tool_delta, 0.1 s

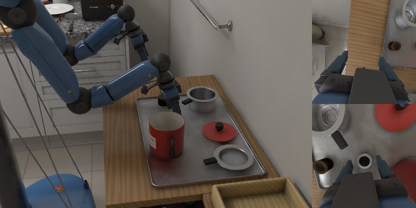R 65 742 1175, 24 97 8, 30 0 -96, 72. L -54 649 1476, 34 94 3, 9 0 -100, 94. Base. Camera 802, -1 52 86, 100 1 0

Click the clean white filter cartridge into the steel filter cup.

R495501518500501500460 L500500500 B500500500
